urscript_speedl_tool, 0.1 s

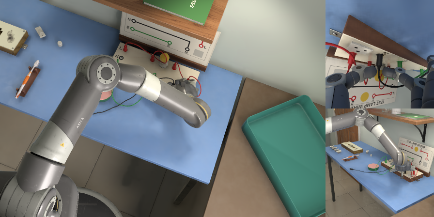R 189 1340 735, -20 62 76, -96 4 -29, 11, tips 0 -19 158, 30 112 167, 0 15 159, -30 112 167. Base. Camera 1410, 10 90 42, 99 -11 0

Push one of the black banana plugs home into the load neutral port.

speedl(in_tool([0.030, 0.042, -0.130, -0.08, 0.01, -0.06]), a=5)
rq_move(212)
set_thumb([0.000, 0.000, 0.000])
set_index([0.000, 0.031, -0.032])
set_middle([0.000, -0.014, 0.000])
set_ring([0.000, 0.000, 0.000])
set_base([0.000, 0.000, 0.00])
